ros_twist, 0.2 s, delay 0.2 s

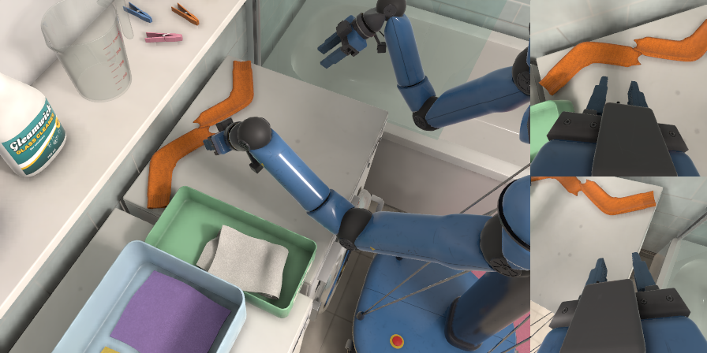R 574 -321 998, 62 31 -72, 44 -90 0, 47. L 748 42 963, 61 -25 -75, -51 -85 -13, 38. Base. Camera 342 693 1995, 20 -49 -85, -93 -38 0

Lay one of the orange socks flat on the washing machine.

right_twist: {linear: {x: 0.000, y: 0.000, z: 0.000}, angular: {x: 0.00, y: 0.00, z: 0.00}}
right_gripper: {position: 0.047}
left_twist: {linear: {x: 0.093, y: -0.138, z: -0.100}, angular: {x: -0.18, y: 0.03, z: 0.31}}
left_gripper: {position: 0.038}
cmd_vel: {linear: {x: 0.000, y: 0.000}, angular: {z: 0.00}}
